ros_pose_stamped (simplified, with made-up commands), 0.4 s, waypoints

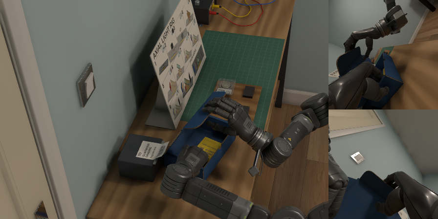R 616 4 176, 96 -25 -12, 14 6 99, 44, tips 15 17 124, 21 76 125, 4 76 126, -12 77 122, -28 79 109. L 640 100 50, 25 -46 -85, 36 86 -36, 6, tips 15 -33 124, 21 -54 126, 4 -55 125, -13 -56 123, -28 -51 110. Base. Camera 362 1162 1257, 24 -71 -66, -96 -28 -5
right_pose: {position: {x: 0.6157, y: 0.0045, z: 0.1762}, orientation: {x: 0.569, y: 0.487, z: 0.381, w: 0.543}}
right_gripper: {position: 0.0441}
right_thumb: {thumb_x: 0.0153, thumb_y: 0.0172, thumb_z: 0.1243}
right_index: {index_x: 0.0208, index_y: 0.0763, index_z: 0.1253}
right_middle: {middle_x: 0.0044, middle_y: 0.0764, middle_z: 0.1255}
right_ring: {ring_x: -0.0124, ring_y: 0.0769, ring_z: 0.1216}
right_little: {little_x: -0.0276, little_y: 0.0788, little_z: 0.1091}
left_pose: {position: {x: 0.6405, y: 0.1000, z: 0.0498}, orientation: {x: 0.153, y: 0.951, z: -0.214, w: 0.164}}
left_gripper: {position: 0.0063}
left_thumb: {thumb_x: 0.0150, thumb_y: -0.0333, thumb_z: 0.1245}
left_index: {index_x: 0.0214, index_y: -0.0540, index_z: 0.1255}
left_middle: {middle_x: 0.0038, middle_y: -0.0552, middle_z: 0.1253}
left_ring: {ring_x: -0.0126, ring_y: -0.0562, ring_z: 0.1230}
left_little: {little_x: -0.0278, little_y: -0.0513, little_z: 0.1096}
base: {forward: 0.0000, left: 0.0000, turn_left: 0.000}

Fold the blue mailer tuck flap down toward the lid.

right_pose: {position: {x: 0.6058, y: 0.0043, z: 0.1761}, orientation: {x: 0.560, y: 0.497, z: 0.390, w: 0.535}}
right_thumb: {thumb_x: 0.0147, thumb_y: 0.0166, thumb_z: 0.1242}
right_index: {index_x: 0.0207, index_y: 0.0750, index_z: 0.1252}
right_middle: {middle_x: 0.0044, middle_y: 0.0765, middle_z: 0.1255}
right_ring: {ring_x: -0.0127, ring_y: 0.0763, ring_z: 0.1215}
right_little: {little_x: -0.0273, little_y: 0.0788, little_z: 0.1091}
left_pose: {position: {x: 0.6285, y: 0.1004, z: 0.0506}, orientation: {x: 0.138, y: 0.953, z: -0.210, w: 0.167}}
left_gripper: {position: 0.0000}
left_thumb: {thumb_x: 0.0169, thumb_y: -0.0489, thumb_z: 0.1196}
left_index: {index_x: 0.0201, index_y: -0.0472, index_z: 0.1230}
left_middle: {middle_x: 0.0041, middle_y: -0.0520, middle_z: 0.1239}
left_ring: {ring_x: -0.0120, ring_y: -0.0501, ring_z: 0.1207}
left_little: {little_x: -0.0277, little_y: -0.0513, little_z: 0.1096}
base: {forward: 0.0002, left: 0.0001, turn_left: 0.000}
